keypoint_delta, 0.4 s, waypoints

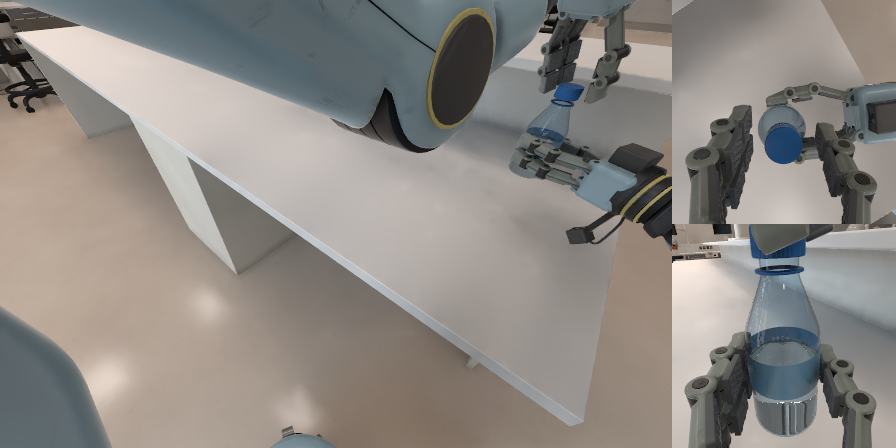R 328 213 410, -40 1 92, 92 0 40, 48. L 337 125 406, 34 94 6, 24 -2 -97, 50. Camera 343, 0 69 72, 100 0 0

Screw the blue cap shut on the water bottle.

R500500499512500506490500496 L536496505462516513384514461
